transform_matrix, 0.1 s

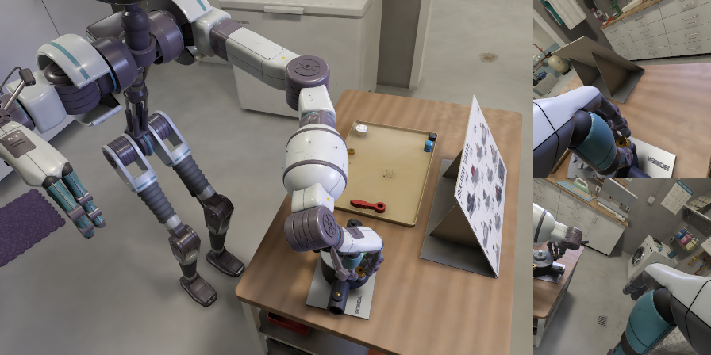R 496 -456 1293, 0 0 -100, 100 0 0, 119, tips 21 -14 152, 30 130 154, 6 130 155. L 861 -65 920, 0 0 -100, -33 -94 0, 18, tips 22 -38 153, 34 -75 155, 9 -77 154. Base. Camera 1124 -569 1795, -52 49 -69, 76 64 -12
right matrix: 0.000 1.000 0.001 0.496 1.000 0.000 0.002 -0.456 0.002 0.001 -1.000 1.293; gripper: 0.119; thumb: 0.021 -0.014 0.152; index: 0.030 0.130 0.154; middle: 0.006 0.130 0.155
left matrix: 0.943 -0.332 0.000 0.861 -0.332 -0.943 0.002 -0.065 0.000 -0.002 -1.000 0.920; gripper: 0.018; thumb: 0.022 -0.038 0.153; index: 0.034 -0.075 0.155; middle: 0.009 -0.077 0.154
base: 0.000 0.000 0.000

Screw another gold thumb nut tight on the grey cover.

right matrix: 0.000 1.000 0.001 0.496 1.000 0.000 0.000 -0.455 0.000 0.001 -1.000 1.293
left matrix: 0.708 -0.706 -0.004 0.859 -0.706 -0.708 -0.005 -0.063 0.001 0.006 -1.000 0.920; gripper: 0.002; thumb: 0.023 -0.053 0.150; index: 0.033 -0.069 0.153; middle: 0.009 -0.072 0.153
